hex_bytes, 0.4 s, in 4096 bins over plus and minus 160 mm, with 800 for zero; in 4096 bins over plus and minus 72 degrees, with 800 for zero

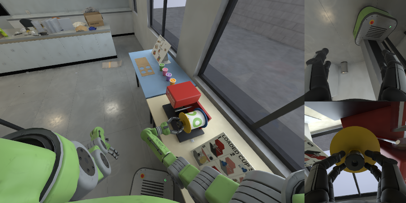R 204 700 339, 95 0 31, -31 -19 93, 46, tips 18 -31 146, 18 31 147, -18 30 147, -18 -31 147. L -367 966 160, 22 82 -53, 98 -18 12, 126, tips 18 74 147, 18 -74 147, -18 -74 147, -18 74 147. Base. Camera 1651, 0 78 62, 100 0 0

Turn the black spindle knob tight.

8037FD7A17F77FD44AA3D80080080080080080080080080080080F7FC800800800800800800000800800800800800800800800800800800800800800800
